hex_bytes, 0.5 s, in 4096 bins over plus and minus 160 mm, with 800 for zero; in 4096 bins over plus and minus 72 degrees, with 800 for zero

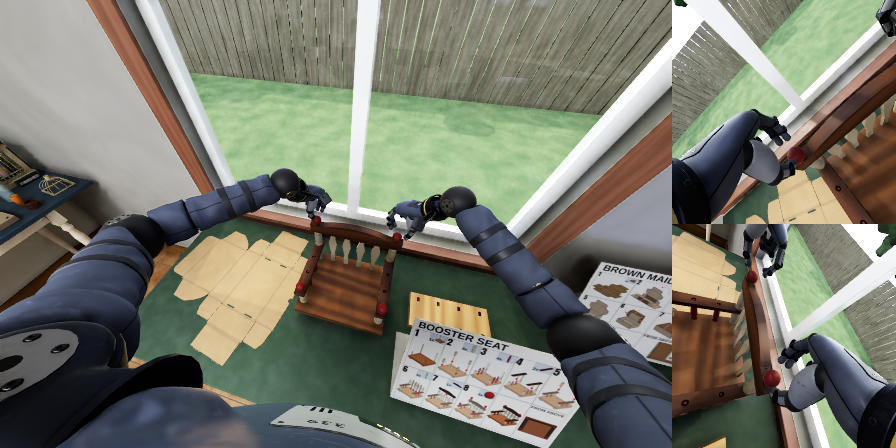R 198 552 446, -1 100 0, -60 0 80, 40, tips 15 20 124, 23 74 125, 6 74 126, -10 40 65, -21 39 60. L -65 551 521, 0 100 -1, -43 -1 -90, 30, tips 16 -26 124, 23 -71 125, 6 -71 125, -10 -40 65, -21 -40 59. Base. Head 14 49. Camera 877, 0 76 65, 100 0 0

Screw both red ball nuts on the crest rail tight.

8018017FC8047FD4669C47FA7E98068008008008008008008008008008008008007F97F980380380828D9BE8018177FE800800800800800800800800800800800800800800800800800
